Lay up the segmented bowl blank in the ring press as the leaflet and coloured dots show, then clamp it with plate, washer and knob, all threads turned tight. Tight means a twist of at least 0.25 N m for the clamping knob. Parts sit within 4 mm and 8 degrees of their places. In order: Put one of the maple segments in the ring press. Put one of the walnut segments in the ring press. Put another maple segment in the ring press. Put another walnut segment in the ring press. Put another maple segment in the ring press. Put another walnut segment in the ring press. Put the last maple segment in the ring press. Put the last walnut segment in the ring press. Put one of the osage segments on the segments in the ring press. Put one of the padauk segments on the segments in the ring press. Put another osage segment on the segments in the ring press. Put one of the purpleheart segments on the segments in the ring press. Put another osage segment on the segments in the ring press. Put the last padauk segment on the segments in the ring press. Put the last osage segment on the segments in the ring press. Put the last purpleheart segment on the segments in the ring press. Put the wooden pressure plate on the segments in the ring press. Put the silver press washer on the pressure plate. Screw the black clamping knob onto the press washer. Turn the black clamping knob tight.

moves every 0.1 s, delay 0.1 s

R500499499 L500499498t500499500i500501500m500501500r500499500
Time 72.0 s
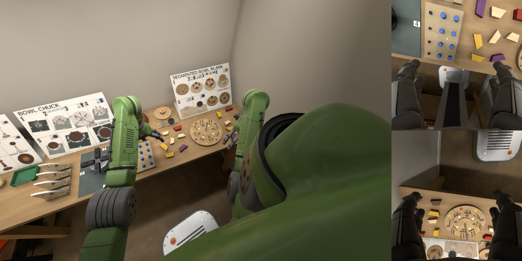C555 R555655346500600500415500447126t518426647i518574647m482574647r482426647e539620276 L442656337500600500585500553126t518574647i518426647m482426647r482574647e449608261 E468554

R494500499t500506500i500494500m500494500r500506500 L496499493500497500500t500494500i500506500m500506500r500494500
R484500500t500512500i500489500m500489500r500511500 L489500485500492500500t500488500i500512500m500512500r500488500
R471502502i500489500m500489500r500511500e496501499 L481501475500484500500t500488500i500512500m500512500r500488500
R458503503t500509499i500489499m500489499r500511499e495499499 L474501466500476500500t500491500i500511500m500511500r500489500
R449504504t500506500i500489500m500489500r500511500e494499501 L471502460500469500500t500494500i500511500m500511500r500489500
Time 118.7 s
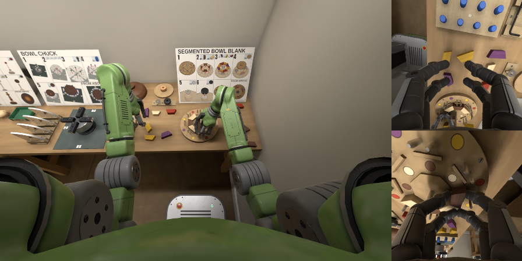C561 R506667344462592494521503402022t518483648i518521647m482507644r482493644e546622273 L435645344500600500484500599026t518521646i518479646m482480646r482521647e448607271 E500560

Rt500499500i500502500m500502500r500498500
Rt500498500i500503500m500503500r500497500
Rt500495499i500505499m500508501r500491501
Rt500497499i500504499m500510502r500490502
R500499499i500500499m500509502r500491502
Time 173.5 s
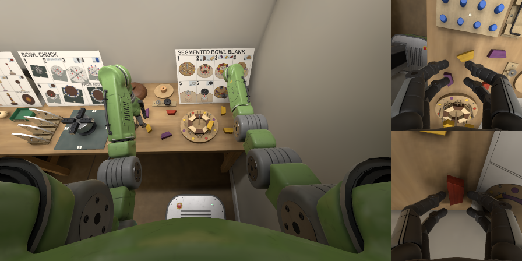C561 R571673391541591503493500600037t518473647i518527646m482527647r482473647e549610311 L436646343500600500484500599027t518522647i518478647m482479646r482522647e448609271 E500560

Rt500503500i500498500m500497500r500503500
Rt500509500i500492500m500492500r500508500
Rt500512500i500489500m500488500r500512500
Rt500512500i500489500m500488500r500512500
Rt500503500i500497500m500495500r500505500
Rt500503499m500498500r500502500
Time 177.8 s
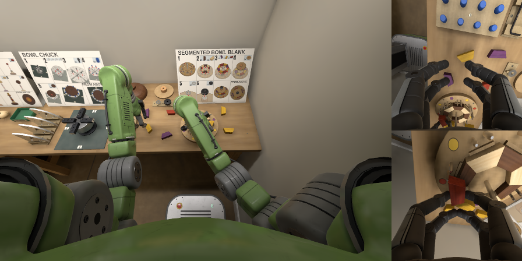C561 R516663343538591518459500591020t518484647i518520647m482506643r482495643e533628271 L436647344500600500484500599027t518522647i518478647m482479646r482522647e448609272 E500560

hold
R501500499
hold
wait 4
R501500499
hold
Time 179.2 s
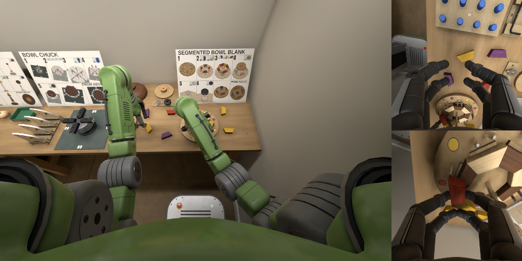C561 R516664343538591518459499591021t518484647i518520647m482506643r482494643e534628270 L436648344502600500490500600031t518524647i518476647m482476647r482523647e447610273 E500560

Rt500498500i500501500m500502500r500499500 L500513504500530490500
Rt500498500i500502500m500502500r500498500 L500513505498535488500
Rt500497500i500502500m500503500r500497500 L500513505496537487500
Rt500496499i500504499m500509501r500491501 L501513505494538487500
R501499500t500498499m500511502r500489502 L501514504493538488500
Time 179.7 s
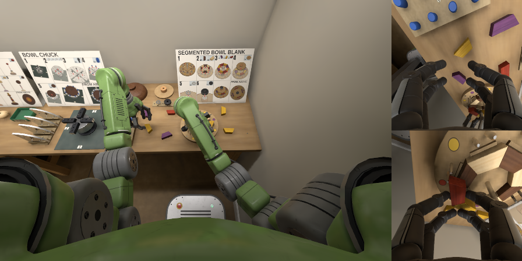C561 R517664343538591518459499591028t518480647i518524647m482509643r482491643e534628270 L436655347520597488548501588038t518527647i518473647m482473647r482527647e443604282 E500560

R501496500i500501500m500510503r500490503 L501514504493535490500
R501493499i500498500m500507502r500493502 L502514503494530493500e497491530
R501489498i500496500 L502516501496519496500e499505520
R502485498 L501517500498509499500e500514510
R505480498500498500500 L501511499
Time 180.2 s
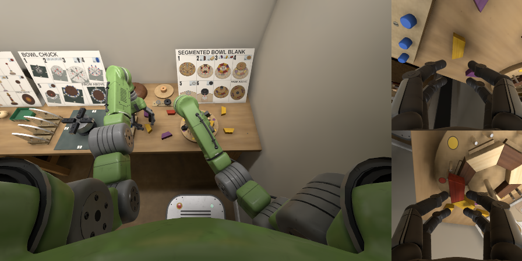C561 R517660343538591518459499591029t518478646i518523647m482521646r482480646e534626270 L436663348522591466585500553038t518527647i518473647m482473647r482527647e441601294 E500560

R510478499499495501500r500499500
R524480499497487504500 L501500498
R538482499495478507500
R545486499493471509500
R546489500492468509500
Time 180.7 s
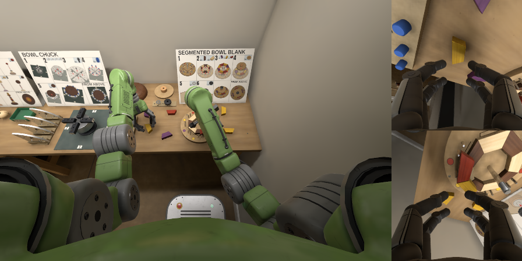C561 R530650343523595521434500575028t518478646i518522646m482521646r482479646e542624266 L436666348521591465585500552038t518527647i518473647m482473647r482527647e441602295 E500560

R545492500490467508500
R544492501489466507500
R544492501488465505500
R545492501488466503500
R544494500490471502500
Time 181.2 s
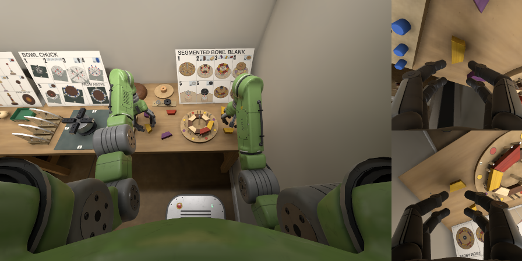C561 R553646344501600508403500522028t518478646i518522646m482521646r482478646e552614268 L436666348521591466585500552038t518527647i518473647m482473647r482527647e441602295 E500560

R541496500492476501500
R532500499495485500500
R522504499498494499500
R511504499 L500499499
R503501499500500499500
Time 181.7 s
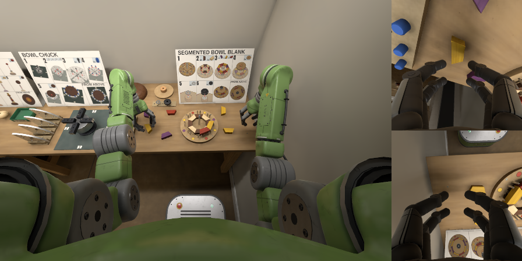C561 R568647344499600500400499499028t518478646i518522646m482521646r482478646e556608271 L436665348521592466585500552038t518527647i518473647m482473647r482527647e440602294 E500560

hold
hold
hold
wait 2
R500500499
hold
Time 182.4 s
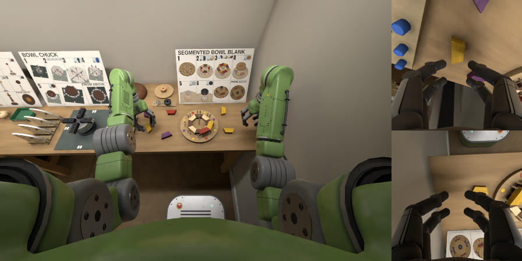C561 R568647344500600500400500499028t518478646i518522646m482521646r482478646e556608272 L436665348521592466585500552038t518527647i518473647m482473647r482527647e441602295 E500560

hold
hold
L501509499500501499500
L501518499500502499500
L500518499
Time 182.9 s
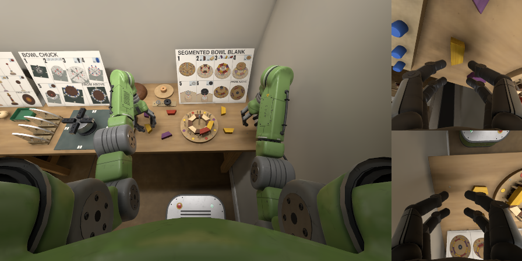C561 R568647344500600500400500499028t518478646i518522646m482521646r482478646e556608272 L436669348521591465586500551038t518527647i518473647m482473647r482527647e440605295 E500560

L500512499
L500507499
L500504499
hold
hold
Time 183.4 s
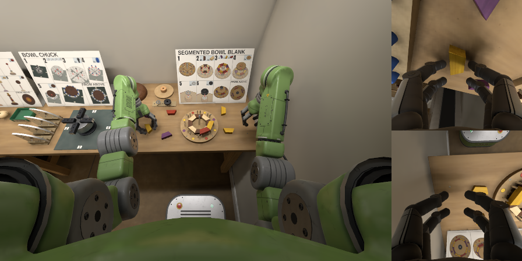C561 R568647344500600500400500499028t518478646i518522646m482521646r482478646e556608272 L436673348521591465586499551038t518527647i518473647m482473647r482527647e440607295 E500560

hold
Lt500494500i500506500m500505500r500494500
Lt500489500i500512500m500511500r500488500
Lt500488500i500512500m500512500r500487500
Li500508500r500492500
Lt500496498i500507497m500505498r500495497
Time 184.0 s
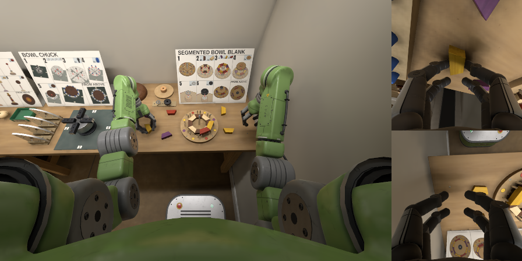C561 R568647344500600500400500499028t518478646i518522646m482521646r482478646e556608272 L436673348521591465586499551022t518519648i518480648m482485647r482515647e440607295 E500560

Lt500490495i500516493m500511495r500489494
Lt500485492i500524488m500517491r500482490
Li500523490r500485493
Lt500482493i500524490m500511495r500489495
Lr500490496
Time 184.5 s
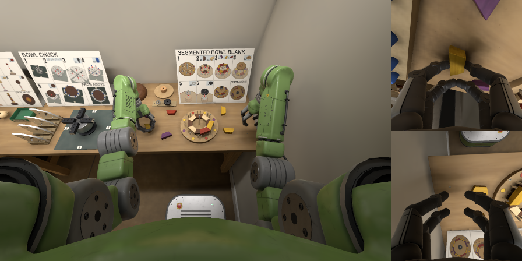C561 R568647344500600500400500499028t518478646i518522646m482521646r482478646e556608272 L436673348521591465586499551020t518518646i518482646m482494642r482505641e440608295 E500560

hold
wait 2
L502488499
L506477498500499500500
L522471496500496500500
L539472493500491500500
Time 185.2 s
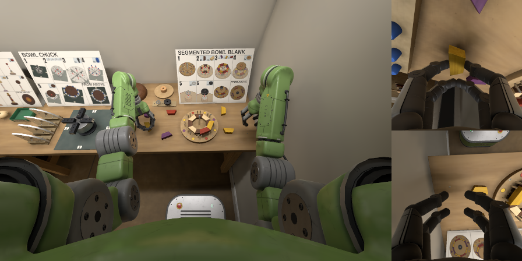C561 R568647344500600500400500499028t518478646i518522646m482521646r482478646e556608271 L443664348523591466584499554020t518518646i518482647m482493642r482505642e442604293 E500560

L553478491499485500500e519497483
Re500501501 L561486490499481500500e520501480
L565490489499478500500e520506478
L565492489500476500500e519513478
L565492490500476499500
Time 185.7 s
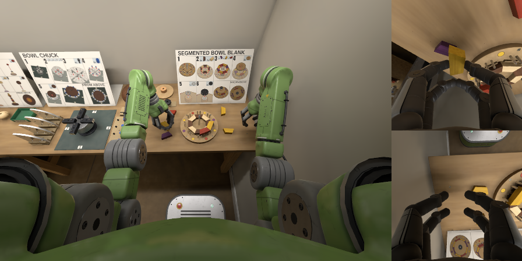C561 R568647344500600500400500499028t518478646i518522646m482521646r482478646e556609272 L472658344531592475562500579020t518518646i518482647m482494642r482505642e452606282 E500560

R499499499 L564492490500478499500
L559493490499482499500
L552497491499486499500
L538502494500492499500
L524505496
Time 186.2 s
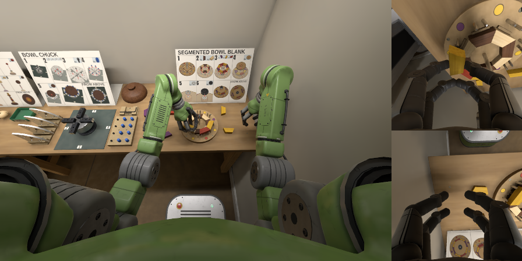C561 R567647344500600500400500499028t518478646i518522646m482521646r482478646e556608272 L502656340537592485537501593020t518518646i518482647m482494642r482505642e460615276 E500560

L511504498500499499500
hold
L500500499
hold
L499500499
L498503499501500499500
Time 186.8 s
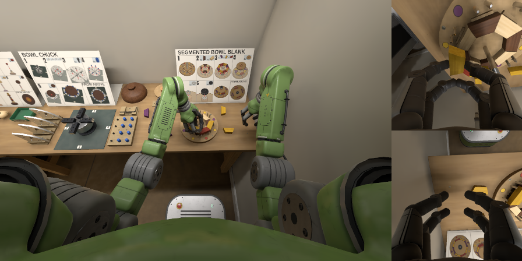C561 R568646344500600500400500499028t518478646i518522646m482521646r482478646e556608272 L504657340538591485536500593020t518518646i518482647m482493642r482505642e461617276 E500560

L498507499
L499507500
L500505502
L501505502
L501505501
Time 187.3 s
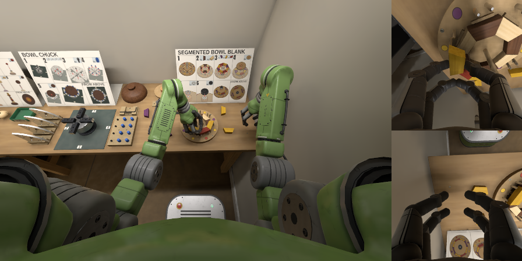C561 R568646344500600500400500499028t518478646i518522646m482521646r482478646e556608272 L503660340538591486536499593020t518518646i518482647m482493642r482505642e461619276 E500560

L501505500
L500506499
L500505499
L500504499
hold
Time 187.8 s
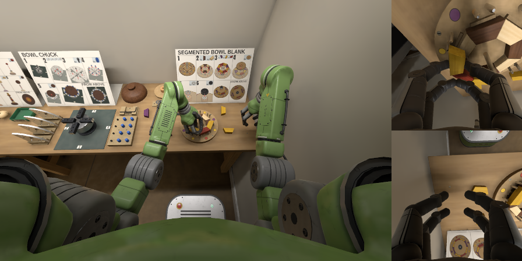C561 R568646344500600500400500499028t518478646i518522646m482521646r482478646e556608272 L504663341538591486536499593020t518518646i518482647m482494642r482505642e461620276 E500560

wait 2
Lt500491497i500513496m500505498r500495498
Lt500501500i500501500m500501500r500499500
Li500499500m500499500r500501500
Lt500501500i500499500m500498500r500502500
Lt500501500i500498500m500498500r500502500
Lt500502500i500498500m500498500r500503500
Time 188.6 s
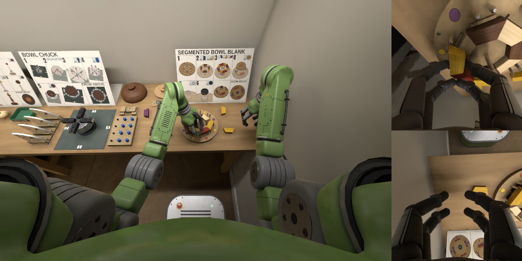C561 R568646344500600500400500499028t518478646i518522646m482521646r482478646e556608272 L504664341538591486536499593025t518520647i518479647m482491643r482507642e461620276 E500560

Lt500503500m500498500r500502500
Lt500501499m500498500r500503500
Lm500493502r500508503
Lt500499500m500491503r500510503
L499498499i500500499m500491503r500510503
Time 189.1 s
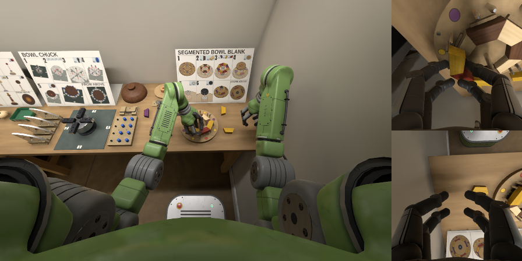C561 R568646344500600500400500499028t518478646i518522646m482521646r482478646e556608272 L504664341538591486536499593028t518522646i518478647m482487644r482512644e461620276 E500560

L499495499m500494502r500507502
L500491499
L500487499m500498501
L497484499500499500500t500506500i500495500m500493500r500506500
L493482499500498500500r500506500
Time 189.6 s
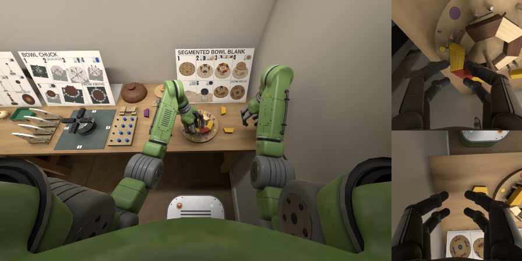C561 R568646344500600500400500499028t518478646i518522646m482521646r482478646e556608272 L504660341539591486536499593028t518522647i518478646m482479646r482521646e461618276 E500560

L482485499500493500500m500495500
L469492499500485500500
L458499500500477500500
L455504500500472500500
L455507500499470500500
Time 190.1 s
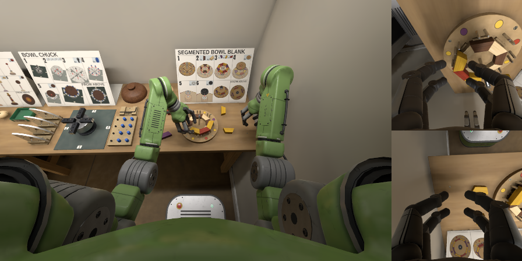C561 R568646344500600500400500499028t518478646i518522646m482521646r482478646e556608272 L490655341541591497510499599038t518527647i518473646m482473646r482527646e455621268 E500560

L455508500499469500500
L457510500500472501500
L461513500500477501500
L470515500500484501500
L481517499500492501500
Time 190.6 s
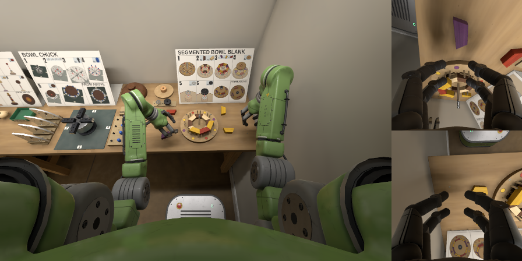C561 R568646344500600500400500499028t518478646i518522646m482521646r482478646e556608272 L467661342538591516462500593038t518527647i518473646m482473646r482527646e451628259 E500560

L491514499
L497506499500500500500
hold
hold
L501509499
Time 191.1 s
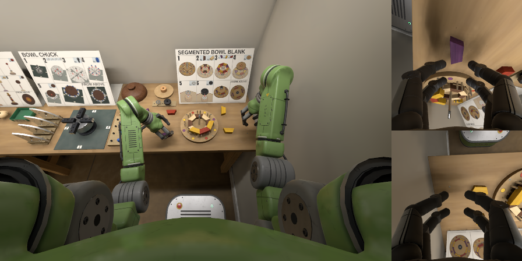C561 R568646344500600500400500499028t518478646i518522646m482521646r482478646e556608272 L464665342537591517458500591038t518527647i518473646m482473646r482527646e450629258 E500560

L501517500
L501518500
L500513500
L500507499
L500503499
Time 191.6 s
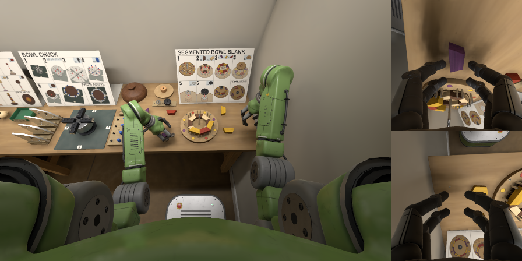C561 R568646344500600500400500499028t518478646i518522646m482521646r482478646e556608272 L464672342537591517458500591038t518527647i518473646m482473646r482527646e451631257 E500560

hold
hold
hold
Lt500495500i500505500m500505500r500495500
Lt500489500i500511500m500511500r500490500
Lt500488500i500511500m500512500r500489500
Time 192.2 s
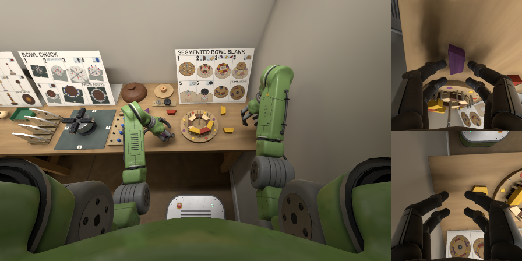C561 R568646344500600500400500499028t518478646i518522646m482521646r482478646e556608272 L464673342537591517458500591025t518520647i518479647m482479647r482521646e451631257 E500560

Lt500489500i500511500m500511500r500489500
Lt500497498i500505498m500504498r500496498
Lt500492496i500514494m500510495r500490496
Lt500486493i500523489m500516491r500484492
Lt500485493
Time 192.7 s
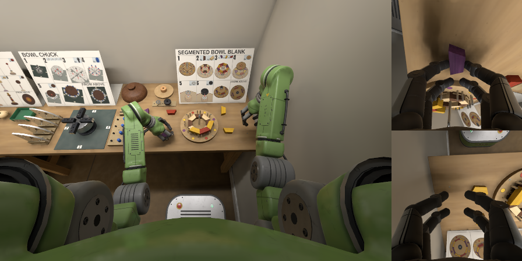C561 R568646344500600500400500499028t518478646i518522646m482521646r482478646e556608272 L464673342537591517458500591020t518518646i518482646m482494641r482507642e451631257 E500560

Lt500482493i500523490m500512495r500488494
Lm500510496
Lr500490496
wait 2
L501489499
L503478499499502500500
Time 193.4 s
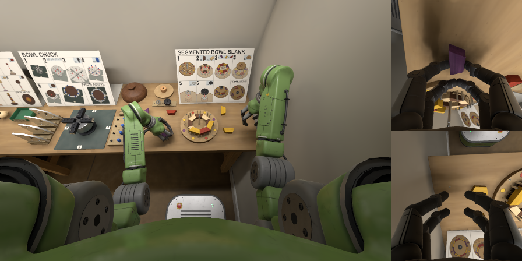C561 R568646344500600500400500499028t518478646i518522646m482521646r482478646e556608272 L464673342537591517458500591020t518518646i518482646m482495642r482506642e451631257 E500560

L509473501500511501500
L515475503500522500500
L518481504500531500500
L518487504500537500500
L518490503500539500500
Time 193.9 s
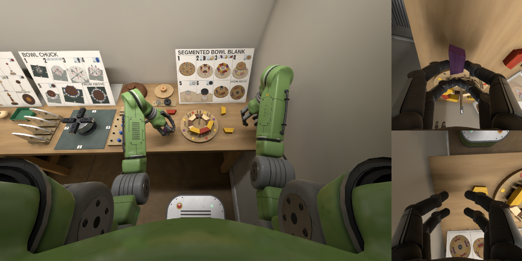C561 R568646344500600500400500499028t518478646i518522646m482521646r482478646e556608272 L472661344540592500500500600020t518518646i518482646m482495642r482506642e451622269 E500560

L518491503500539500500
L518493503500539500500
L518494502500539499500
L519494502500539499500
L521494503501538500500
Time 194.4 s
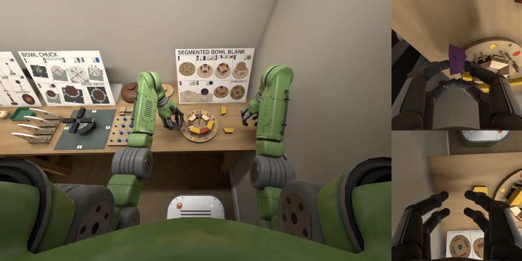C561 R568646344500600500400500499028t518478646i518522646m482521646r482478646e556608272 L481657345531591473565500576020t518518646i518482646m482495642r482506642e456606285 E500560

L521495503501535500500
L521497501500529500500
L519500501500518500500
L516503501501508499500
L509503500501503499500
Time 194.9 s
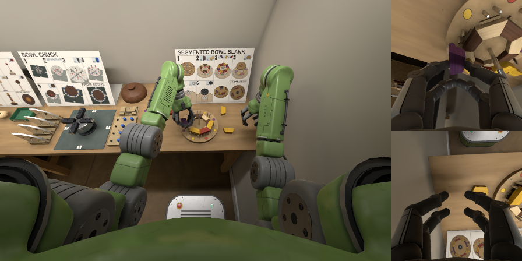C561 R567647344500600500400500499028t518478646i518522646m482521646r482478646e556608272 L491657346517591463591500541020t518518646i518482646m482495642r482506642e464598294 E500560

hold
hold
L499499499
L500500499500499500500
L500503500
